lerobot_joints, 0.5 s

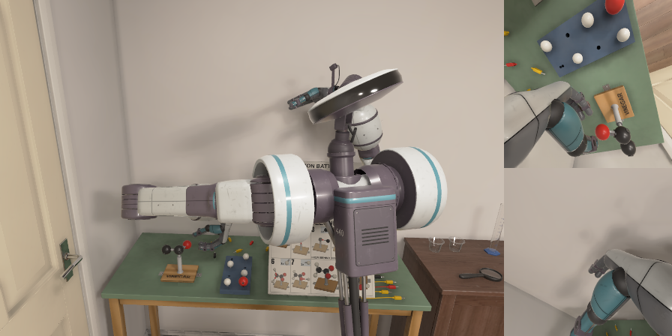R joints 80 25 -14 127 55 -100 105, 620 -56 710, 24 89 -38, 94 -31 -13, 119, tips 21 -14 152, 30 130 154, 6 130 155. L joints 89 51 -98 115 -138 99 154, 593 350 137, 22 92 -32, -16 36 92, 47, tips 21 -24 153, 34 -91 154, 9 -92 154. Torso joints 521. Base. Camera -762 471 926, 92 -24 -32, -25 -97 1
{"right_j1.pos": 79.9, "right_j2.pos": 24.6, "right_j3.pos": -13.7, "right_j4.pos": 127.1, "right_j5.pos": 55.1, "right_j6.pos": -100.0, "right_j7.pos": 105.2, "right_grip.pos": 100, "right_thumb_x.pos": 21.3, "right_thumb_y.pos": -13.6, "right_thumb_z.pos": 151.9, "right_index_x.pos": 29.9, "right_index_y.pos": 129.6, "right_index_z.pos": 153.6, "right_middle_x.pos": 5.8, "right_middle_y.pos": 130.2, "right_middle_z.pos": 154.5, "left_j1.pos": 88.5, "left_j2.pos": 51.2, "left_j3.pos": -97.8, "left_j4.pos": 114.8, "left_j5.pos": -137.5, "left_j6.pos": 98.8, "left_j7.pos": 153.6, "left_grip.pos": 39, "left_thumb_x.pos": 21.2, "left_thumb_y.pos": -24.3, "left_thumb_z.pos": 153.3, "left_index_x.pos": 34.0, "left_index_y.pos": -91.3, "left_index_z.pos": 154.2, "left_middle_x.pos": 9.0, "left_middle_y.pos": -91.9, "left_middle_z.pos": 154.5, "t1.pos": 521.4, "forward.pos": 0.0, "left.pos": 0.0, "turn_left.pos": 0.0}

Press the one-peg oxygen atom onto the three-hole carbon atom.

{"right_j1.pos": 79.9, "right_j2.pos": 24.6, "right_j3.pos": -13.6, "right_j4.pos": 127.1, "right_j5.pos": 55.1, "right_j6.pos": -100.0, "right_j7.pos": 105.2, "right_grip.pos": 100, "right_thumb_x.pos": 21.2, "right_thumb_y.pos": -13.5, "right_thumb_z.pos": 151.9, "right_index_x.pos": 30.0, "right_index_y.pos": 129.5, "right_index_z.pos": 153.6, "right_middle_x.pos": 5.7, "right_middle_y.pos": 130.2, "right_middle_z.pos": 154.5, "left_j1.pos": 88.7, "left_j2.pos": 51.5, "left_j3.pos": -97.5, "left_j4.pos": 115.6, "left_j5.pos": -136.6, "left_j6.pos": 97.8, "left_j7.pos": 151.4, "left_grip.pos": 40, "left_thumb_x.pos": 21.3, "left_thumb_y.pos": -24.0, "left_thumb_z.pos": 153.3, "left_index_x.pos": 34.0, "left_index_y.pos": -91.3, "left_index_z.pos": 154.2, "left_middle_x.pos": 8.9, "left_middle_y.pos": -92.0, "left_middle_z.pos": 154.4, "t1.pos": 521.4, "forward.pos": 0.0, "left.pos": 0.1, "turn_left.pos": 0.0}
